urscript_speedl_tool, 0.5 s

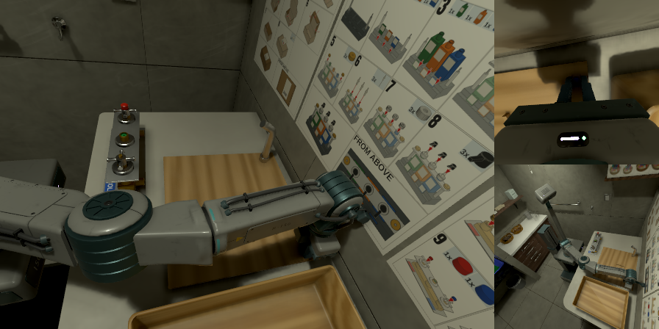R 249 530 270, 13 99 2, 20 0 -98, 17. Base. Camera 1432, 13 70 70, 98 -19 0

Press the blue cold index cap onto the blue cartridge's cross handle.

speedl(in_tool([-0.043, -0.026, -0.057, 0.00, 0.00, -0.02]), a=5)
rq_move(233)
set_base([0.000, 0.000, 0.000])
